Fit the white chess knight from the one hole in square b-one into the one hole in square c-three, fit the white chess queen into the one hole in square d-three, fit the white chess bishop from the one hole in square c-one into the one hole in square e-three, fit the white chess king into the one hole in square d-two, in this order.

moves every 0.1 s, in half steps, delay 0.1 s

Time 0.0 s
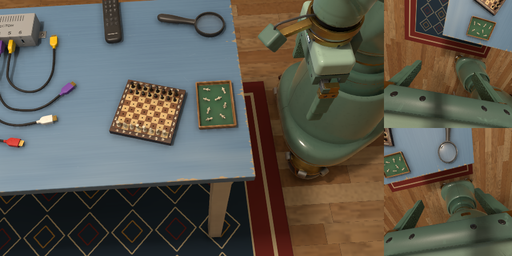C562 R530643436500600500495500600110e530590508 L540628341501600500495500600110e612574333

hold
L502500499
L503502489501498502500
L507510473505494504500
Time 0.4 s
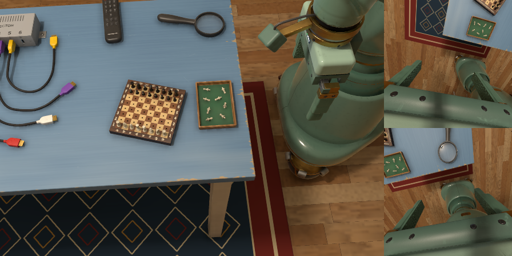C562 R529643436500600500495500600110e530590508 L540628341501600500495500600110e612575332

R503498501 L512518458508490505500e521544469
L512530446510488506500e522562459
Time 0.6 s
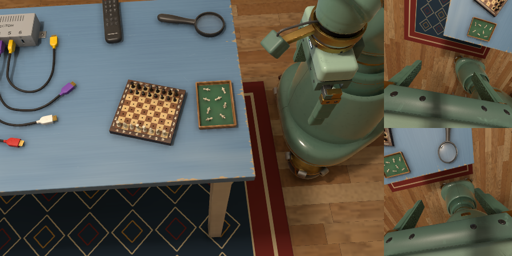C562 R529643436500600500495500600110e530590508 L541630337499600503492497600110e615579329

L510546443513488506500e520578456
L505564446515490505500e513594455
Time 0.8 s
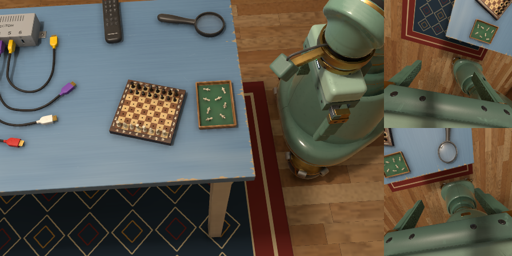C562 R530643436500600500495500600110e530590508 L542633331496600507488492599110e617588324

L496580454514494504500e500606456
L481594472514498501500e479612461
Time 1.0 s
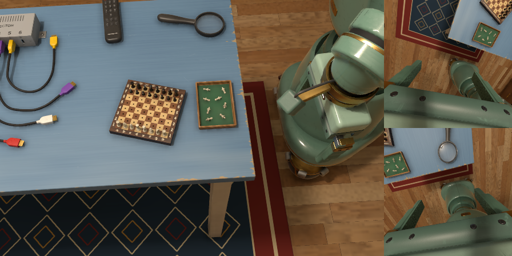C562 R530643436500600500495500600110e530590508 L542641325494599513485486598110e617599319

L465600493513504499500e454614469
L447600513510510497500e434610479
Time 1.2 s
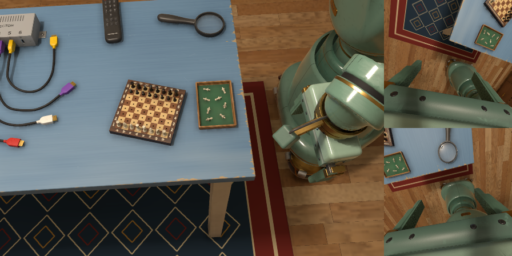C562 R530643436500600500495500600110e530590508 L540652323493598519485480597110e613612316

L430590534502516496500e416598491
L421574551495522496500e404580503
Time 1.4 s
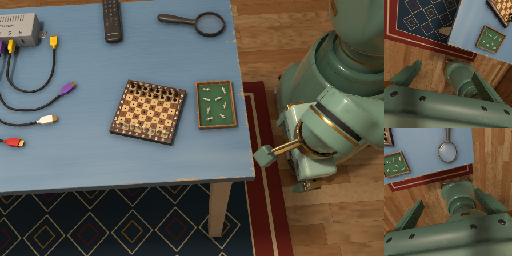C562 R530643436500600500495500600110e530590508 L533662325496597523489477597110e604623315

L417554560489526497500e397556514
L412532563486528499500e393534523
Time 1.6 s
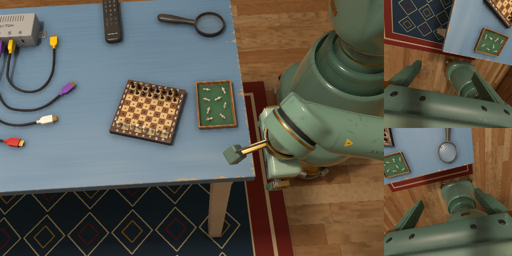C562 R530643436500600500495500600110e530590508 L524670331499598521498479598110e593629316

L418518562482526501500e405518528
L430504555479524503500e418508530
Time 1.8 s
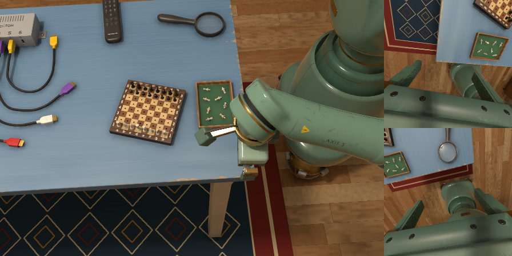C562 R530643436500600500495500600110e530590508 L514673338502599515508485598110e582632319

L443496545481520504500e433498528
L455492534484514505500e449490523
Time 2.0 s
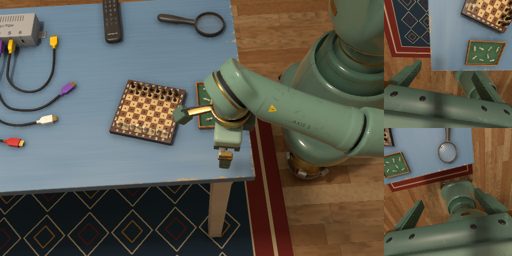C562 R530643436500600500495500600110e530590508 L507673344502600507517493598110e574631322

L471492522488510503500
L487494513
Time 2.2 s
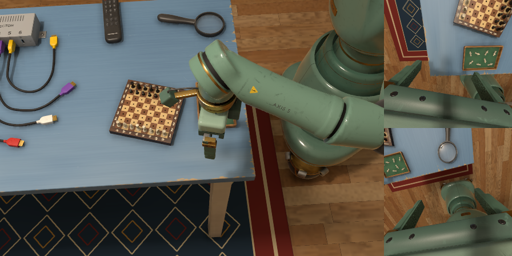C562 R530643436500600500495500600110e530590508 L503672347501600502522498598110e570630324

hold
hold
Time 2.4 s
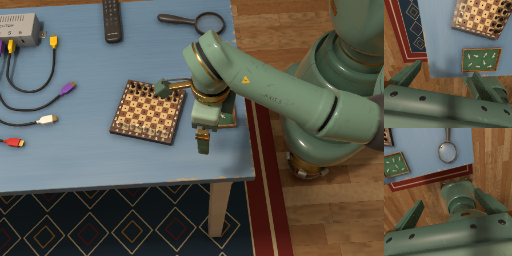C562 R530643436500600500495500600110e530590508 L501672348501600500523500597110e569630325

L502498499
hold
hold
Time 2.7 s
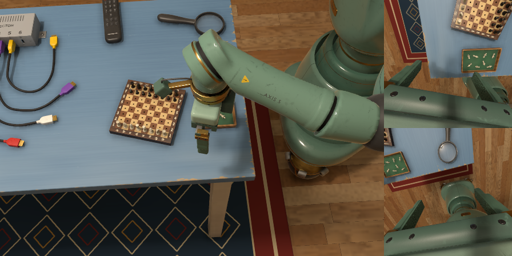C562 R530643436500600500495500600110e530590508 L501672348500600500523500597110e569630325

hold
L503498501
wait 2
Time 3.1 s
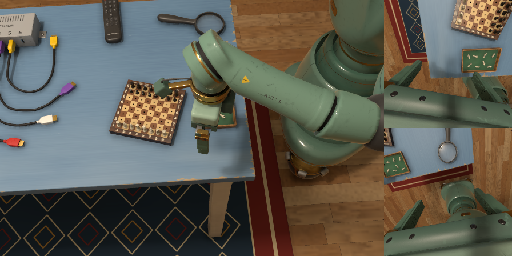C562 R530643436500600500495500600110e530590508 L502672348500600500523500597110e569630325

hold
R500500500 L503496501
R500506500e500502500 Le501500497
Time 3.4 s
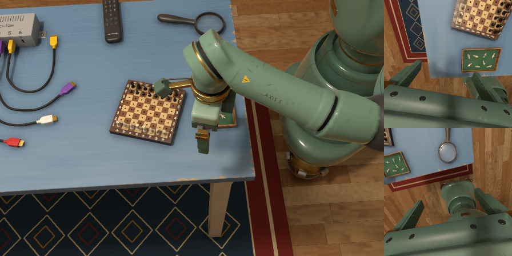C562 R530643436500600500495500600110e530590508 L502672348500600500523500597110e569630325

R500514500e497508499 Le498506497
R500520500e496514500 L500498500e497512495
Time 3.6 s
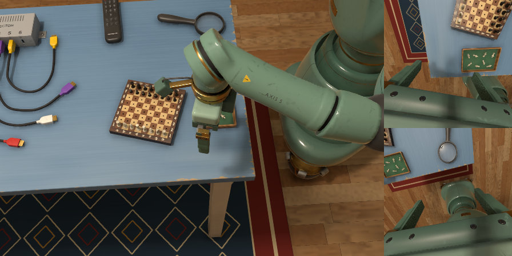C562 R530644436500600500495500600110e530591508 L502671348500600500523500597110e569631324

R500524500e493518500 Le495514496
R501528502e489526502 Le494516494
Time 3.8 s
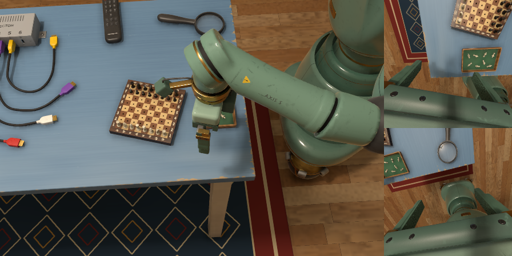C562 R529647435500600500495500600110e529593508 L502672347500600500523500597110e569632324

R501532502e488530500 L501496502e494518494
R500536500e486534499 Le492522495
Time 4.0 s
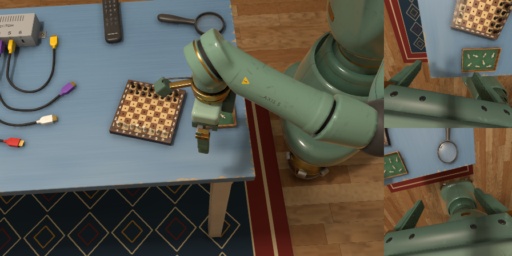C562 R529650436500600500495500600110e528596508 L502671348500600500523500597110e568634323

R500538500499500498500e486534499 Le492520495
R503540501e484536500 Le491520493
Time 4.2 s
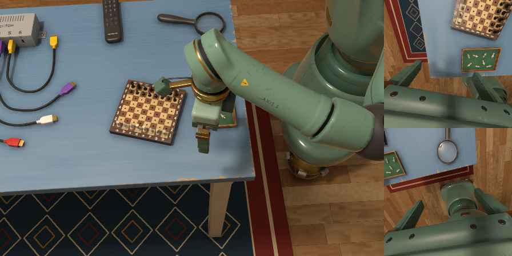C562 R529654435500600500495500600110e526600508 L502671348500600500523500597110e567637323

R501538502e483538498 L501498502500500500500e490524494
R500536500e485538497 Le490524494
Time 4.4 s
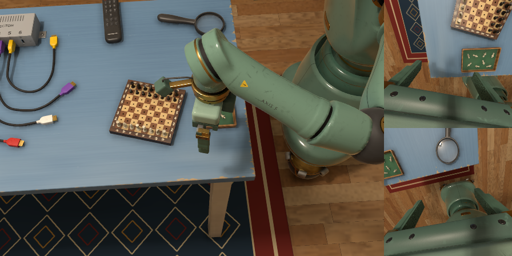C562 R529659436501600499495501600110e524604508 L502671348500600500523500597110e566639322

R503534501e485534497 Le491520496
R503530501e487530498 Le492518498
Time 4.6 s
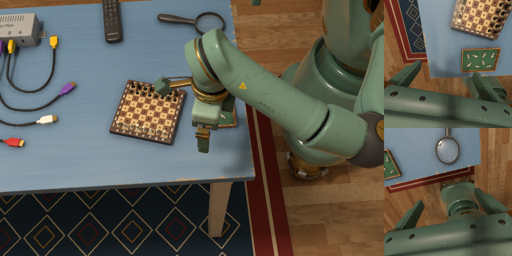C562 R529663436501600499495501600110e523608508 L502671348500600500523500597110e565642322

R503524501e489524497 L501500502e494514497
R503520501501500502500e492520498 Le496510498
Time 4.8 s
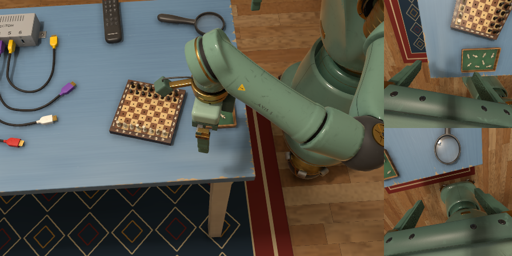C562 R529666436501600499495501600110e521611508 L502671348500600500523500597110e564643321

R503514501e495512499 L500502500e495508499
Le497506499
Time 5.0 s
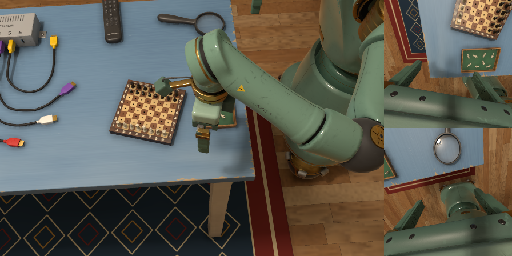C562 R529669436500600500495500600110e521613507 L502672348500600500523500597110e564644321

hold
hold
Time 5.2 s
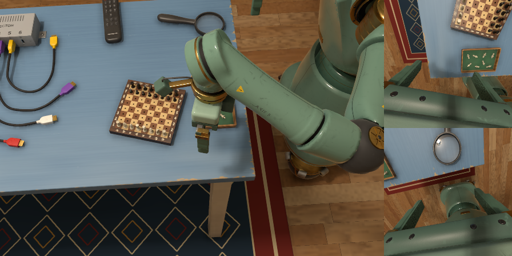C562 R529669436500600500495500600110e521613507 L502672348500600500523500597110e563644321

hold
hold
L484502505500500500460
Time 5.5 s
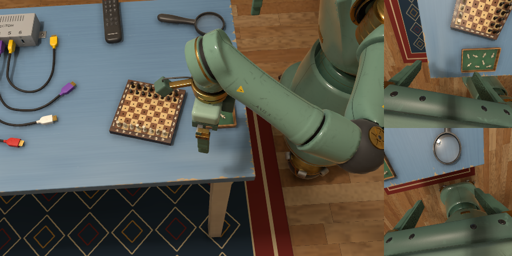C562 R530669436500600500495500600110e521613507 L502672348500600500523500597110e563644321

L466504509500500500460e471492515
L443508517500500500460e459482524
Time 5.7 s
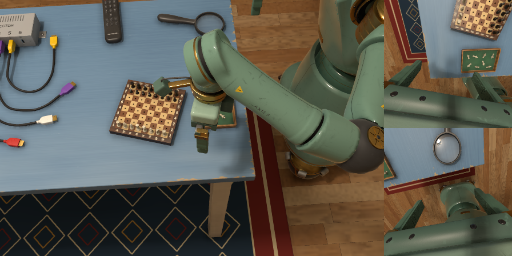C562 R530669436500600500495500600110e521613507 L499672348500600500523500597089e560644323

L424510521498500501460
L414514523498500501460
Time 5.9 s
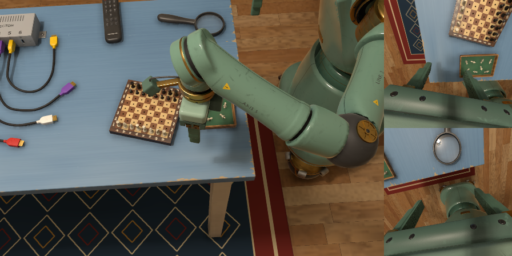C562 R529669436500600500495500600110e521612507 L492673350501600500523500597049e554642327

L408518524501500502481
L406518525
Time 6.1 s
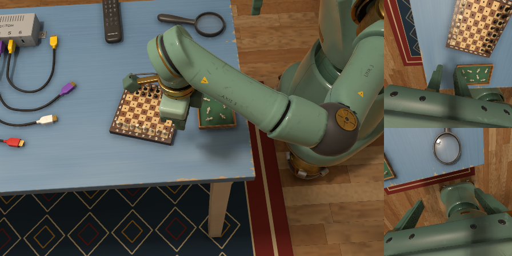C562 R530669436500600500495500600110e521613507 L482675352501600500523500597016e545643333

L408520524
L416526524
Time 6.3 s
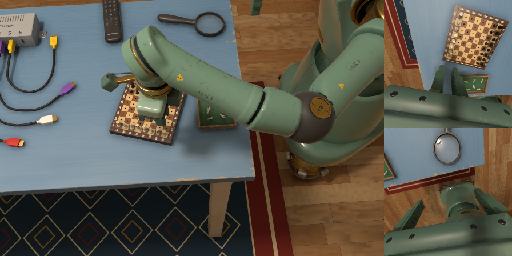C562 R529669436500600500495500600110e521612507 L472677355501600501523499597016e537643341

L424532521
L440534517
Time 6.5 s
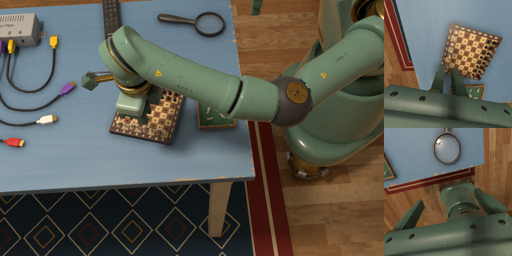C562 R529669436500600500495500600110e521612507 L463680358501600501523499597016e530645350

L458536511
L475528505497500502500
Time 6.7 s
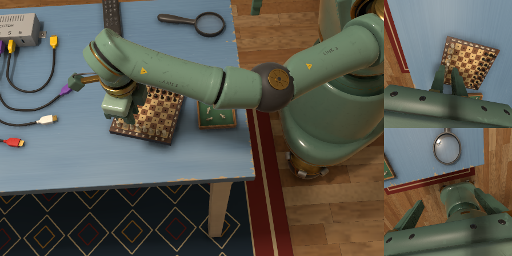C562 R529669436500600500495500600110e521612507 L457684359501600501523499597016e526646356

L488518503
L497510502
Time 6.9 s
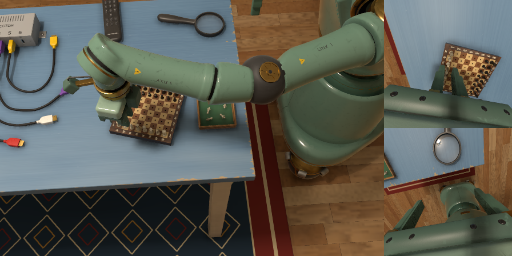C562 R529669436500600500495500600110e521612507 L455686360501600500523500597016e525647358

hold
hold
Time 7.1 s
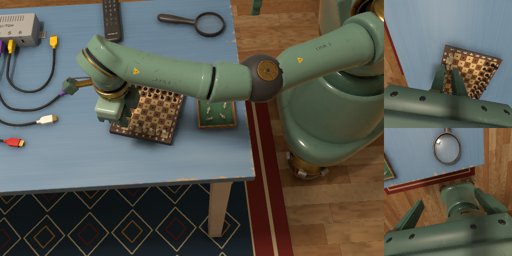C562 R529669436500600500495500600110e521613507 L454688360500600499523500597016e525647358

hold
L497500502
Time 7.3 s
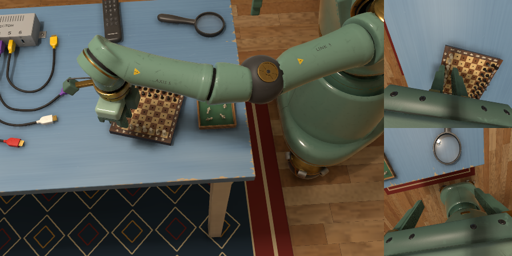C562 R529669436500600500495500600110e521613507 L454687360500600499523501597016e525647358

L493502504501502502500
L493502504
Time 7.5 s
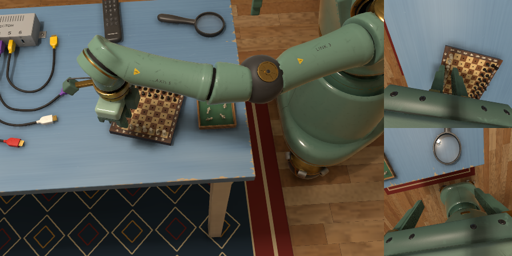C562 R529669436500600500495500600110e521613507 L454688360500600500523500597016e525647359

L495502503
L498500504
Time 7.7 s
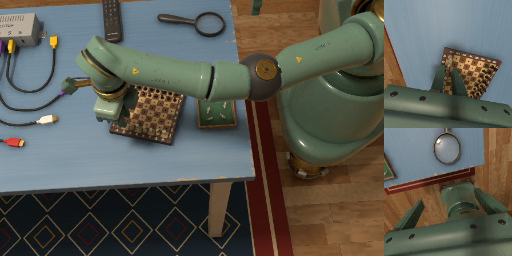C562 R529669436500600500495500600110e521613507 L453688360500600500524500597016e524647360

L499498503
hold
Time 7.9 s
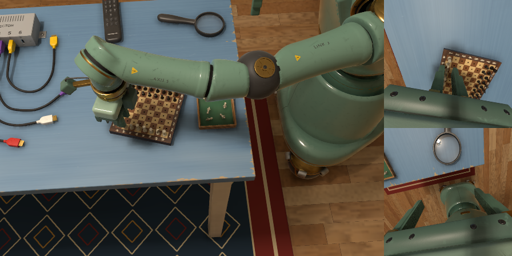C562 R529669436500600500495500600110e521613507 L453688361500600500524500597016e524647360

hold
L502514499
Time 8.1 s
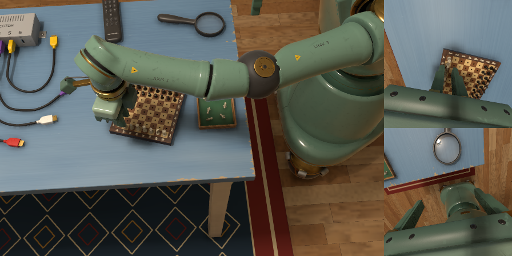C562 R529669436500600500495500600110e521613507 L453688361499600500524500597016e524647360

L502526499
L500528500
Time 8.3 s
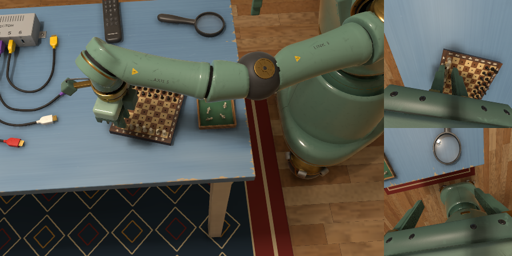C562 R529669436500600500495500600110e521613507 L453691361500600500524500597016e524649360

L500520500
L503510501
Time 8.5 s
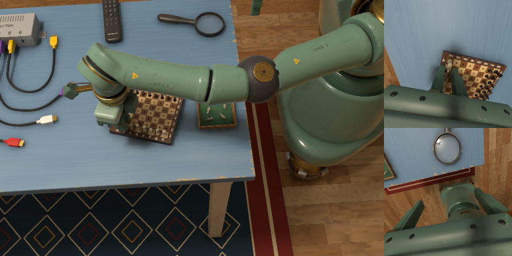C562 R529669436500600500495500600110e521613507 L452694361500600500524500597016e524650360

hold
hold
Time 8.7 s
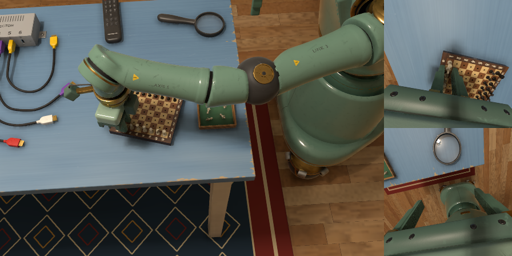C562 R529669436500600500495500600110e521613507 L453694361499600500524500597016e525650359

L500498500
hold
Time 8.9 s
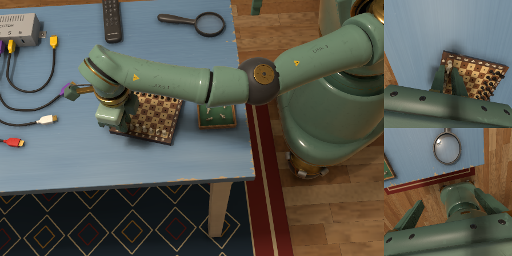C562 R529669436500600500495500600110e521613507 L453694361500600500524500597016e525650359

hold
L501498502500502500484
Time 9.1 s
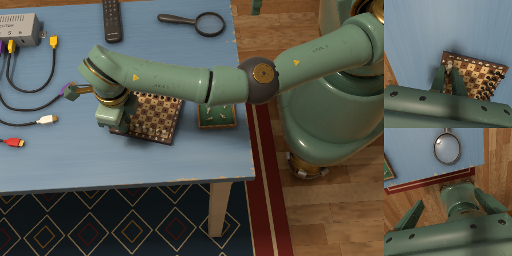C562 R529669436500600500495500600110e521613507 L452694361499600500524500597016e525650359

hold
hold
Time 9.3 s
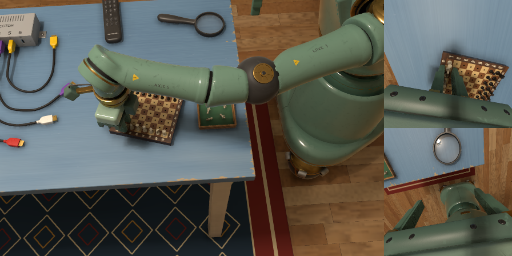C562 R529669436500600500495500600110e521613507 L452694361500600500525500597003e524650360

L502498499
hold
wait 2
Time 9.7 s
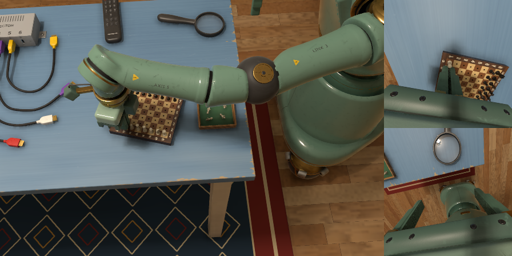C562 R529669436500600500495500600110e521613507 L452694361500600500525500597003e524650359

L502490499
L502482499
L501470502
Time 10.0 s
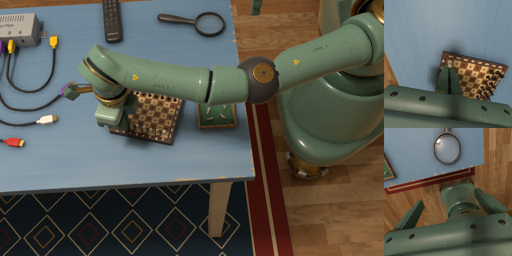C562 R529669436500600500495500600110e521613507 L452693360500600500525500597003e524649360

L502464503
L508466509
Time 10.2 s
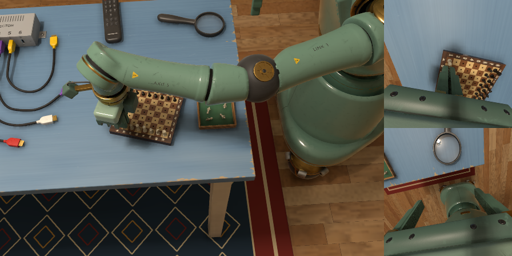C562 R529669436500600500495500600110e521613507 L452690361499600500525500597003e524647360

L515472517
L521484525
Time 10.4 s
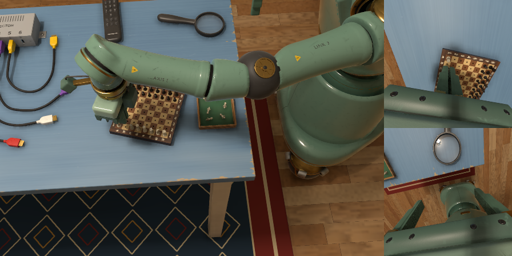C562 R529669436500600500495500600110e521613507 L453686362499600500525501597003e525647358

L524496530
L520512523
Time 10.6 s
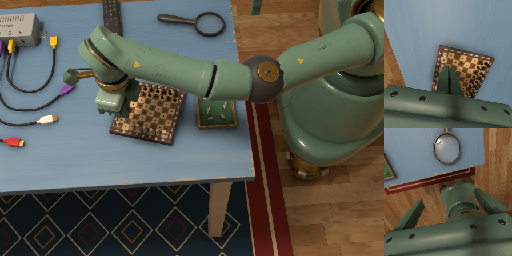C562 R529669436500600500495500600110e521613507 L456685365499600499525501597003e527648355

L513522513
L507530508
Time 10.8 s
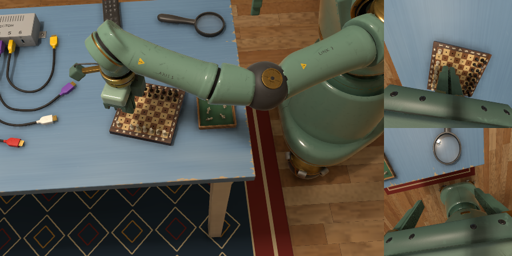C562 R529669436500600500495500600110e521613507 L458687367499600499525501597003e528649354

L504530502
L502518499
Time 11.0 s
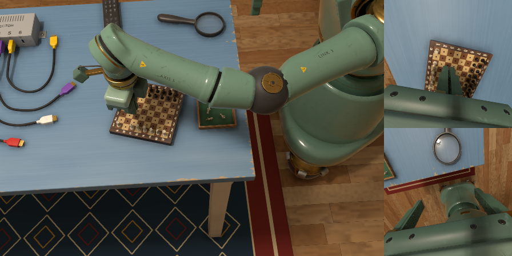C562 R529669436500600500495500600110e521613507 L458691368500600500525500597003e528651353

hold
hold
